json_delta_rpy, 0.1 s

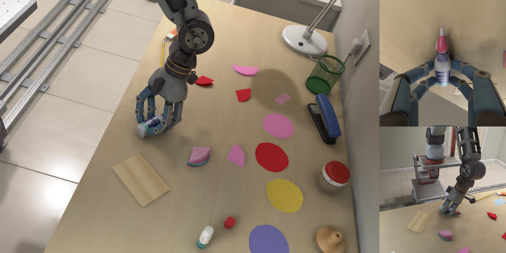R 865 -81 25, -18 -29 -94, 84 -54 0, 28, tips 18 -21 147, 18 22 147, -18 20 147, -18 -20 147. Camera 967 -624 678, -1 65 -76, 96 23 18

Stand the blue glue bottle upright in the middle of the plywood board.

{"arm": {"position": {"x": 0.0, "y": 0.0, "z": 2.6}, "grip": 0.08, "thumb": {"thumb_x": 0.0, "thumb_y": 1.7, "thumb_z": -0.6}, "index": {"index_x": 0.0, "index_y": -2.5, "index_z": -1.0}, "middle": {"middle_x": 0.0, "middle_y": -2.8, "middle_z": -1.1}, "ring": {"ring_x": 0.0, "ring_y": 3.2, "ring_z": -1.1}}}
